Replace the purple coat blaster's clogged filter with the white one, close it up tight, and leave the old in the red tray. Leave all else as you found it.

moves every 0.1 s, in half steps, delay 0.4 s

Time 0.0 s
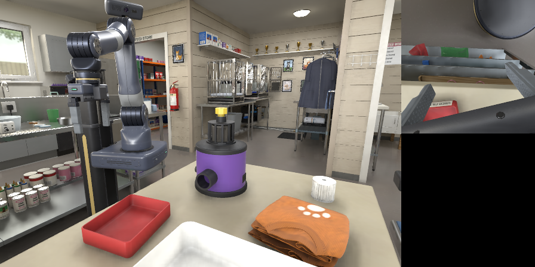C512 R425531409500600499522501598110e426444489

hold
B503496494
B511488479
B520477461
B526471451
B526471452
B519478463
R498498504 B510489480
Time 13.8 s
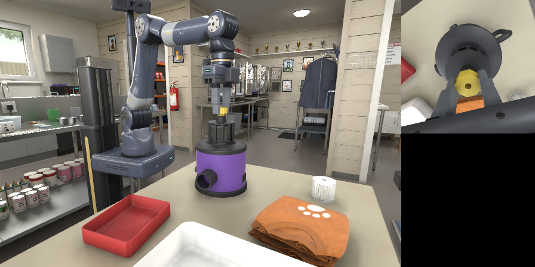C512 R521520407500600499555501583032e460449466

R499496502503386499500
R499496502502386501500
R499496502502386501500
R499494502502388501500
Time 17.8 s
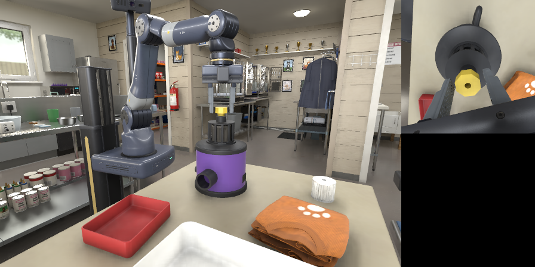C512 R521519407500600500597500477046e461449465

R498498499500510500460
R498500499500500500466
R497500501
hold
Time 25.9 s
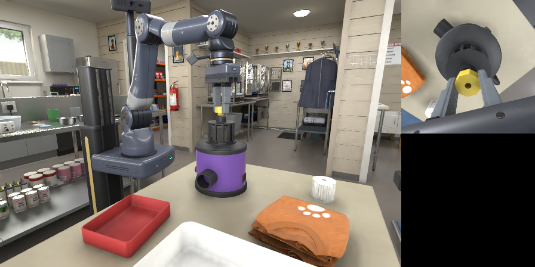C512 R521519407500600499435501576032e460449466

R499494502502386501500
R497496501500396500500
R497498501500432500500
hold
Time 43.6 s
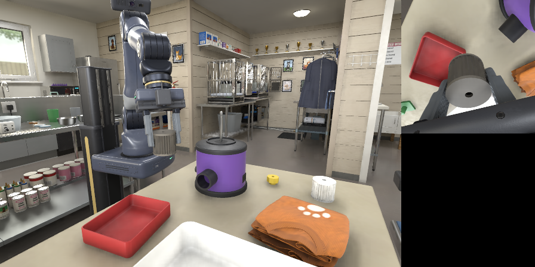C512 R480538371510596475593500536054e446448458

R470550474499508502500
R486526489
hold
hold
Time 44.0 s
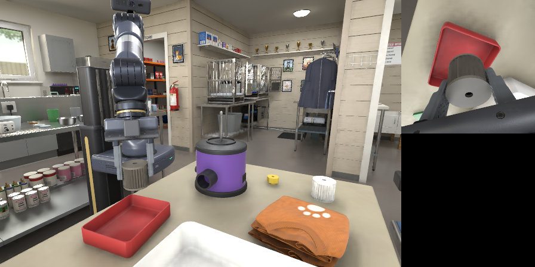C512 R467553360507596474597500525054e445454446

hold
hold
hold
R508510484
R514524467
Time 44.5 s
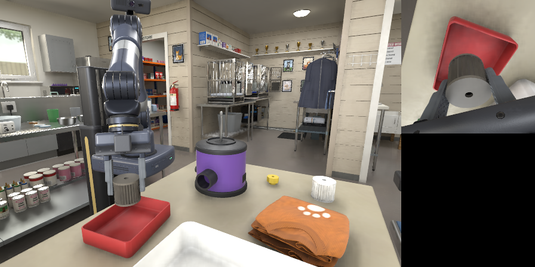C512 R465557358506596474597501524054e445455444

R511546472
R504558487
R501548498
R499530502
R499514502
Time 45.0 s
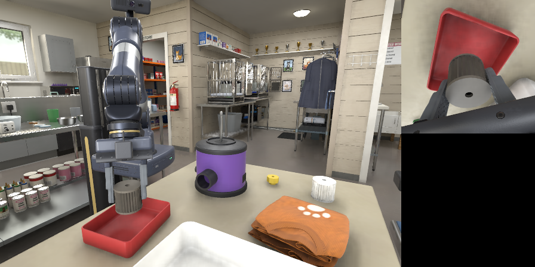C512 R467563353506596474597501524054e447460438

hold
R499502502500500500500
hold
R499502502500500500500
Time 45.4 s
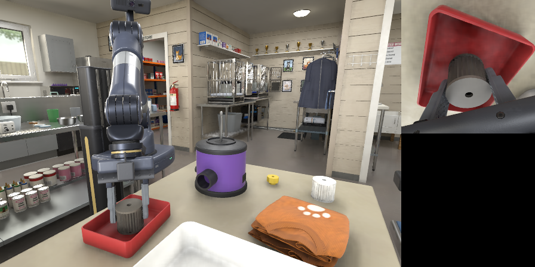C512 R467570353506596473597501524054e448463434

R499500502
R500500500500500500516
hold
R500498500
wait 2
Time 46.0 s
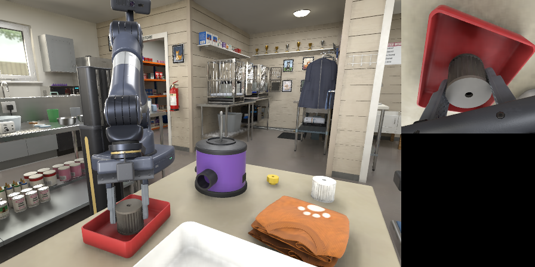C512 R467570353506596473597500524059e448463434

R499498502
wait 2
R499468502
R502436501500500500508
R507414499500498500500
R519404498500496500500
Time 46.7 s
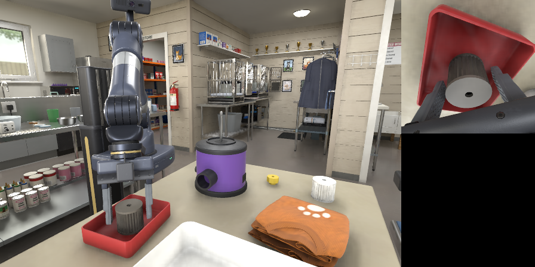C512 R467570353506596473597500524070e447463434

R543408499500492500500
R568422497500488500500
R589442499500484500500
R601460502500480500500
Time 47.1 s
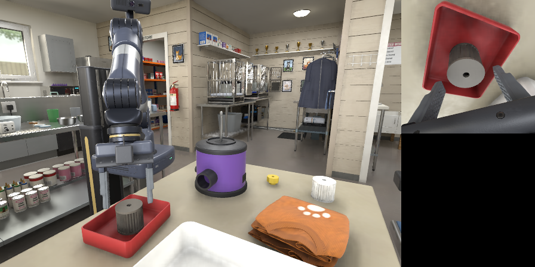C512 R468556353507596473597500525078e447457441

R607476508500480500500
R608486510500480500500
R610496516500480500500
R610502520501480498500
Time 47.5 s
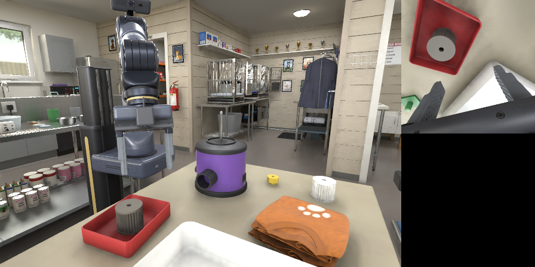C512 R485540352509596474594500534078e453458443

R607508523501480498500
R605514526498482499500
R605516531498482499500
R603518535501482498500
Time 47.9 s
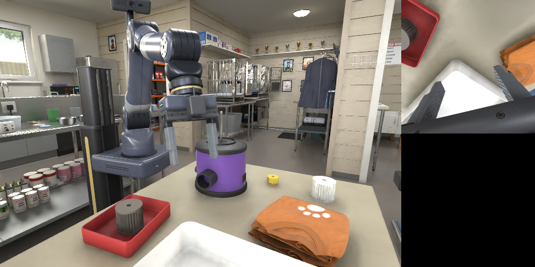C512 R509538355512596476588501548078e463462441

R602522538501482498500
R602524541500482500500
R599526544498482499500
R595528546499482497500
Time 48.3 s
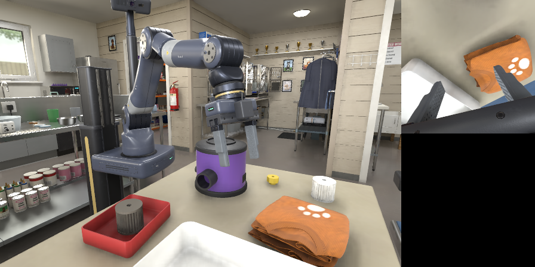C512 R533541361516596478580501560078e474469440

R592528549501482498500
R590532553500484500500
R587534555500484500500
R581534557501484498500
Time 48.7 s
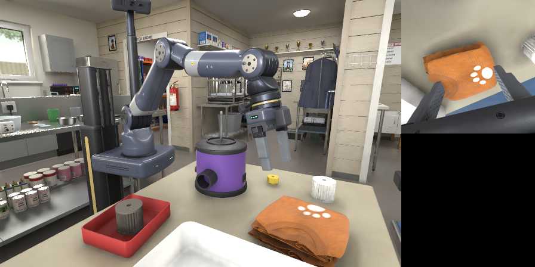C512 R558548371519596480570500572078e486477441

R567532550501486498500
R546526538499490497500
R522514519
hold
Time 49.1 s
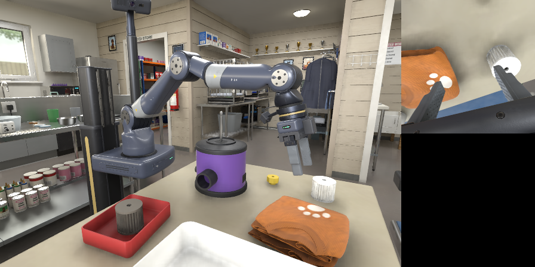C512 R575554382521596483561500579078e497488443

R500498500500500500500
hold
hold
hold
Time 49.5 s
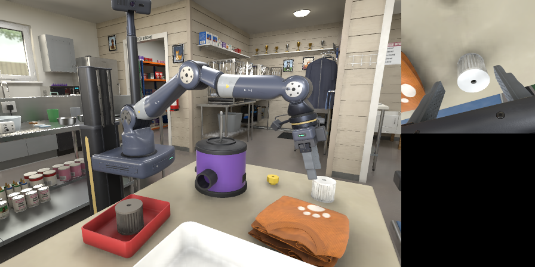C512 R584560389523596484557500582078e501492445

hold
R496496500
hold
hold
hold
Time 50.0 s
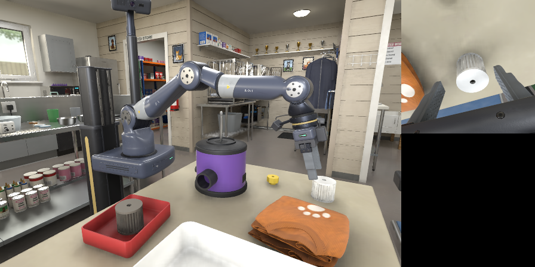C512 R584559388523596484557500582078e501492445

R509516495
R520532490500500500496
R527542486
R526540488
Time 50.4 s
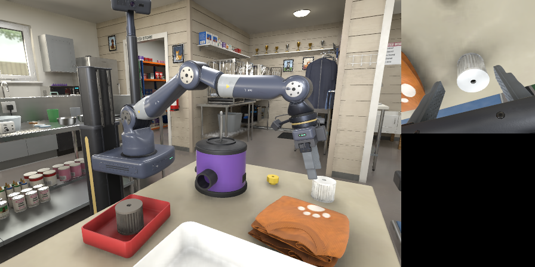C512 R583559388523596484557500582078e501492445

R515532492
R506526496
R500512500
hold
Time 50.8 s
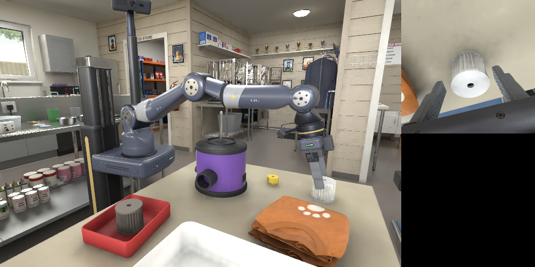C512 R589567386522596484557500582074e505505442

R497498501
R497498501500498500494
hold
hold
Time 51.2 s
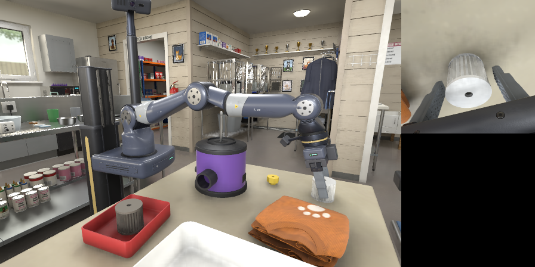C512 R590571385523596484557500582074e506509442

R498498499500502500494
hold
R497498501500500500494
hold
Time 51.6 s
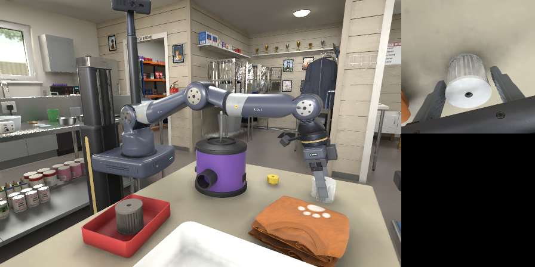C512 R590571385523596484556500583068e506509442

R499498502500500500494
hold
hold
hold
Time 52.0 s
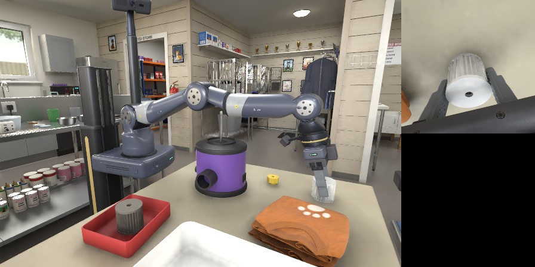C512 R590571385523596484556500583056e506509442

R497500501500500500494
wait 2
R493468501
R485436504
R468412511
R449410518500502500500
R434408521500504500500
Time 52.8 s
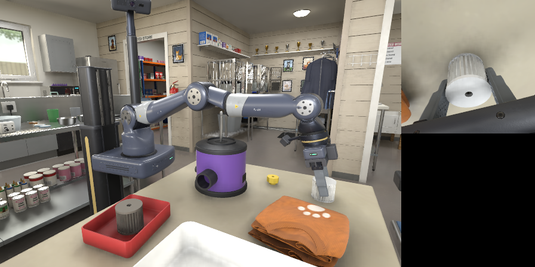C512 R590570385522596484556500583054e506508442

R424414523500504500500
R422422524500504500500
R419424525502504501500
R416426526502506501500
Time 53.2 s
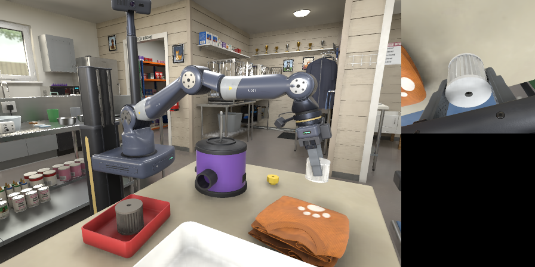C512 R582552388522596484557500582054e497485446

R416430526500506500500
R414432527500506500500
R414436527501506503500
R411438528501506503500
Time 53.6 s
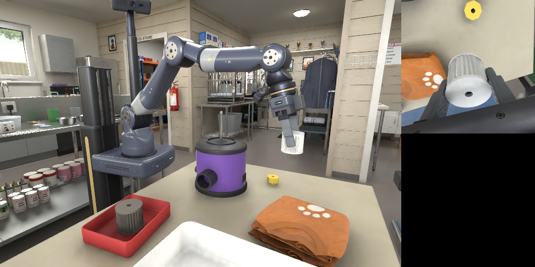C512 R565535393522596483560500580054e483465454

R411442528500508500500
R406444530500508500500
R408452529502508501500
R428476521502508501500
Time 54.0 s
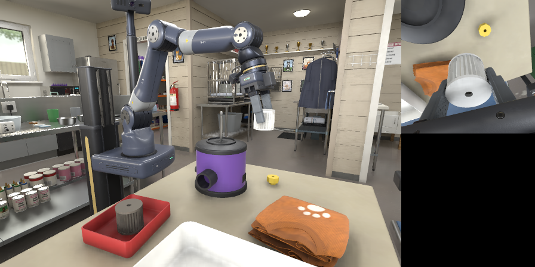C512 R546521399521596482563500577054e467452464

R451496514
R476504508499502502500
R492502503
hold
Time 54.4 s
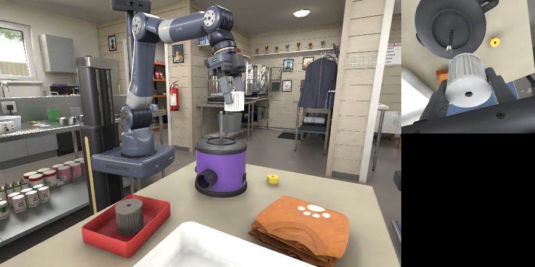C512 R526510405521596481568500573054e452445474

hold
hold
hold
R500500500
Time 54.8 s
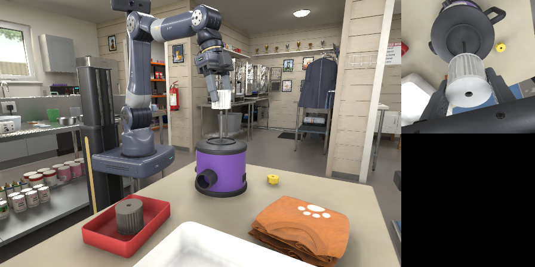C512 R522511406520596481569500572054e450444476

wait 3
R500506500
R500512500
R499516502
R497514501
R497508501
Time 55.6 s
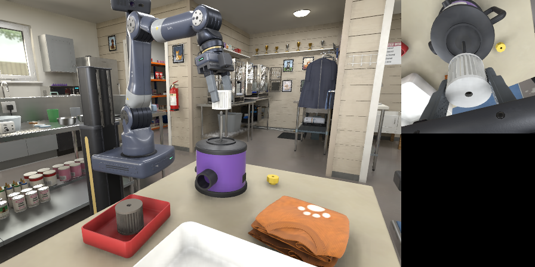C512 R522511406520596481569500572054e450444476

hold
R500502500
hold
R500504500
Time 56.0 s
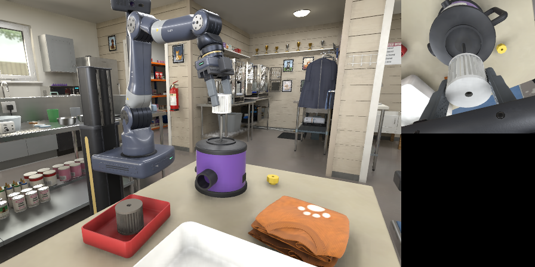C512 R522514406520596481569500572054e450444475

R500524500
R500550500
R500566500
R500570500
R499568502
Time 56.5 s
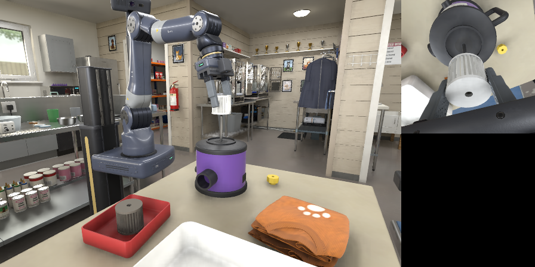C512 R522516406520596480569501572054e451444475

R499560502
R500546500
R499536502
R499520502
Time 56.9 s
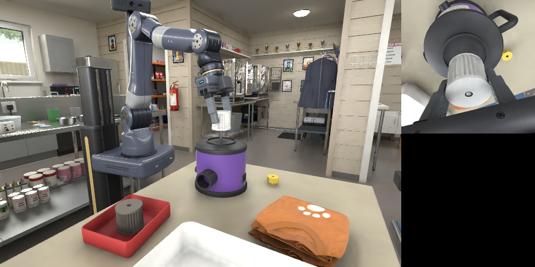C512 R522529406520596480569501572054e453445473

hold
hold
R500502500
R500500500502500501520
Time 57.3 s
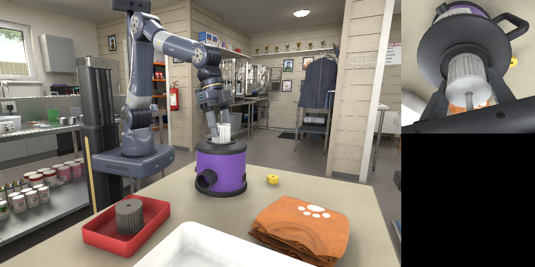C512 R522536406520596480569500572054e454446471

hold
hold
R499498502
hold
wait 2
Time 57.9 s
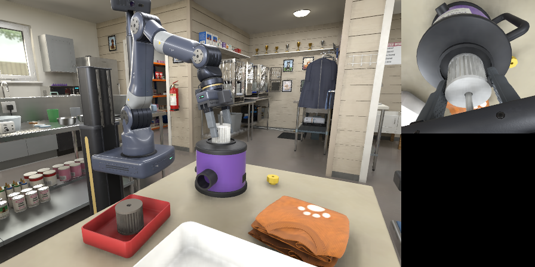C512 R522536406519596481569500572069e455446471

R498472499
R498442499
R500424500
R499420502500500500494
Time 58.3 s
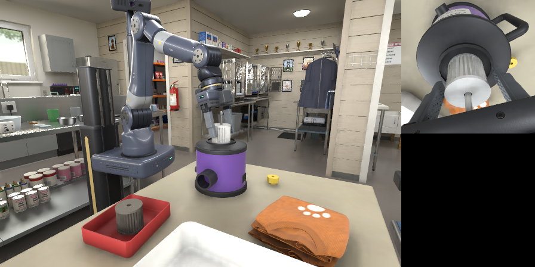C512 R522536406519596481569500572074e455446471

R499422506502500501500
R497434514503498504500
R493468537505494504494
R490502562505490507500
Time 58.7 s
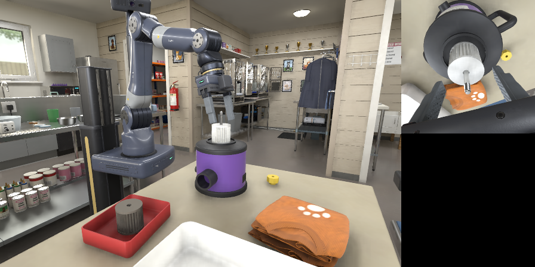C512 R522521407520596481569500572072e451444474

R487534576507488508494
R487554582509486509500
R487566582508484511494
R488570581508484511500
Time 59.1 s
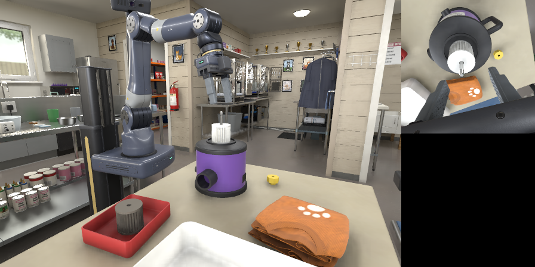C512 R521514417516598485565501576058e448443479

R488570574508486511500
R487572572508486511500
R487574569508484511500
R487574567508484511500
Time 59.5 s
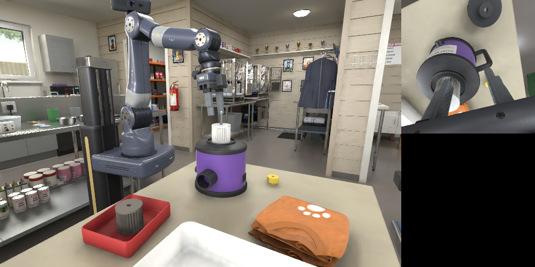C512 R518527432511599492557501582050e446442483

R491562551505488509500
R493546532504492506500
R495524515
R497506505502498501500
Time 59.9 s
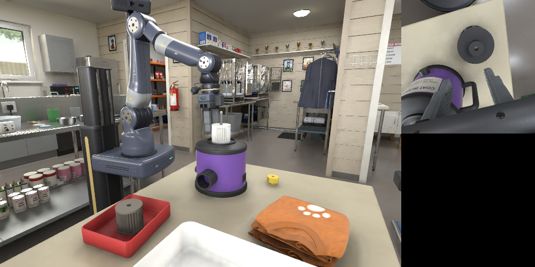C512 R516544448503600498547500588050e450443483

hold
hold
R499524497
R499546497500500500497
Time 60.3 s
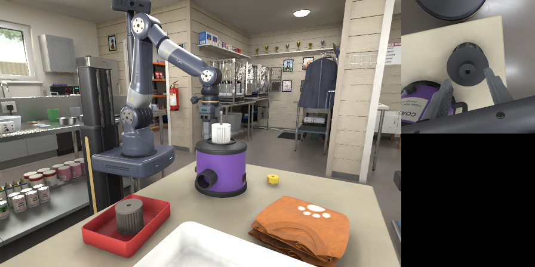C512 R515550452500600500544500590050e452443483

R498548499
R498534499
R498520499
hold
